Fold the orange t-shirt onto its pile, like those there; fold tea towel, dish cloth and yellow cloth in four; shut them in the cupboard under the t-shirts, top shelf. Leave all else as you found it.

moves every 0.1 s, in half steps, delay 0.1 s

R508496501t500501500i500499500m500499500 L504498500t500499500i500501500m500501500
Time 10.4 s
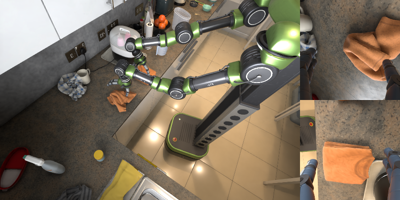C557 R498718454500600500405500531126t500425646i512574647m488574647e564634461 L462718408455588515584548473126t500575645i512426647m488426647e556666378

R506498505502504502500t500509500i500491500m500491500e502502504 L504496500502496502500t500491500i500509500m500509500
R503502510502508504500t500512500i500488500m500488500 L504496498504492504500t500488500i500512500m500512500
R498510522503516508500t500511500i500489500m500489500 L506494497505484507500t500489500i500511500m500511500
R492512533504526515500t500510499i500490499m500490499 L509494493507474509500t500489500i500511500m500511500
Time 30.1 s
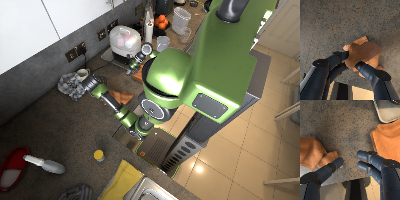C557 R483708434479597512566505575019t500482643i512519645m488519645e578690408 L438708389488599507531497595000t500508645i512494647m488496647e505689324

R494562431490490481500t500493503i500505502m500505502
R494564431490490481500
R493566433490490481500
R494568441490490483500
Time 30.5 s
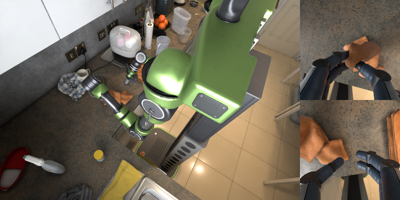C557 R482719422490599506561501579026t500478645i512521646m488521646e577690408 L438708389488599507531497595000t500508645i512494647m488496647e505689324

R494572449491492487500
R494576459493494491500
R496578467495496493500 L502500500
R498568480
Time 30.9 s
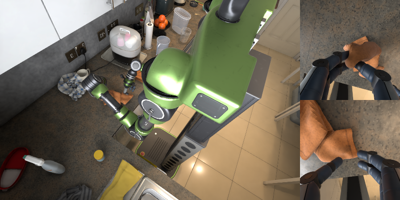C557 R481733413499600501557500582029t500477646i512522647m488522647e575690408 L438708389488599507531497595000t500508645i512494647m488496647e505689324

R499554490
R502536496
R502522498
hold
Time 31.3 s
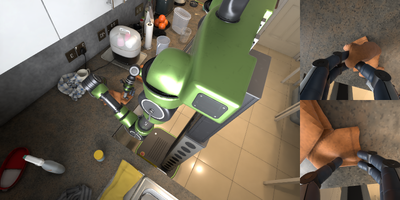C557 R481742411500600500557500582029t500477646i512522647m488522647e575690408 L438708389488599507531497595000t500508645i512494647m488496647e505689324

R502504500
Rt500499500
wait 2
Rt500505500i500495500m500495500
hold
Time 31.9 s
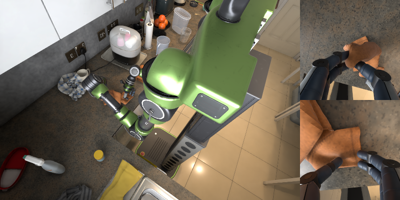C557 R480743411500600500557500582028t500477645i512522647m488522647e575690408 L438708389488599507531497595000t500508645i512494647m488496647e505689324

Ri500495500m500495500
R502504500t500505500i500495500m500495500
Ri500495500m500495500
Rt500504500i500495500m500495500
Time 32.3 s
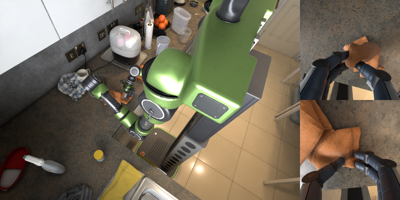C557 R480743411500600500557500582016t500483645i512516647m488516647e575690408 L438708389488599507531497595000t500508645i512494647m488496647e505689324

Rt500504500i500495500m500495500
Rt500504500i500495500m500495500
Rt500504500i500495500m500495500
Rt500504500i500495500m500495500
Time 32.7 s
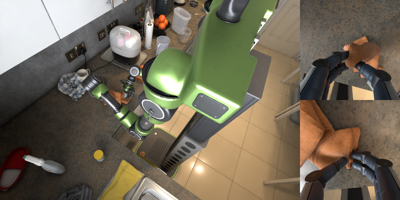C557 R480743411500600500557500582007t500487645i512511647m488511647e575690408 L438708389488599507531497595000t500508645i512494647m488496647e505689324

Rt500504500i500495500m500495500
Rt500504500i500495500m500495500
Rt500505500i500494500m500495500
Rt500501500i500494500m500494500
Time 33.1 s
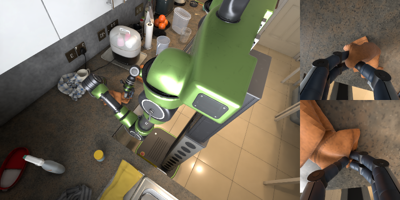C557 R480743411500600500557500582000t500490646i512507647m488506647e575690408 L438708389488599507531497595000t500508645i512494647m488496647e505689324

Ri500493499m500494499
Rt500513494i500490495m500490495
Rt500524487i500483490m500483490
R504504498t500531481i500477486m500477486
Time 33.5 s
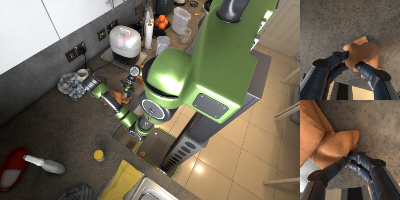C557 R480743411500600500557500582000t500490646i512504647m488503647e575690408 L438708389488599507531497595000t500508645i512494647m488496647e505689324

Ri500478487
hold
Rm500478487
R504504500
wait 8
R506502501 L494498503502498500500
R508498503 L485500506
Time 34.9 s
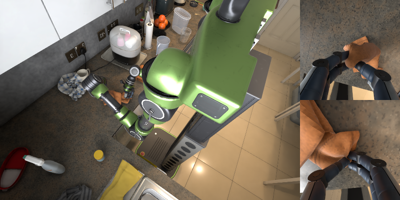C557 R480743411500600500557501582000t500491645i512503646m488503646e575690408 L438708389488599507531497595000t500508645i512494647m488496647e505689324

R510492505 L472502513502496500500
R511484507 L464502518502496502500
R511478507 L458504519502496502500
R511478507 L455504521504496502500
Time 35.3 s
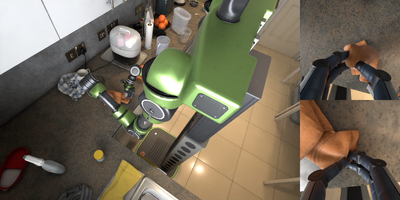C557 R482742412500600500557500582000t500491645i512503646m488503646e576690408 L434708392488599508529496596000t500508645i512494647m488496647e502688326

R513480507 L458506519504496502500
R513482507 L460508520504496502500
R515484510 L462514520502496502500
R515486512 L464518520502496502500
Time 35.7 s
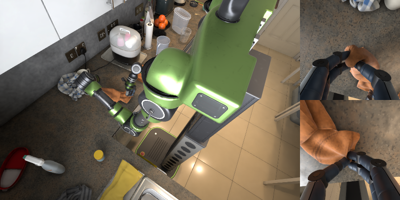C557 R483738414500600500557500582000t500491645i512503646m488503646e577690408 L426710395487599509527495596000t500508645i512494647m488496647e496686329

R517492514 L466524518
R518494516 L468528519502496500500
R520496516 L470534519
R520498516 L472536519
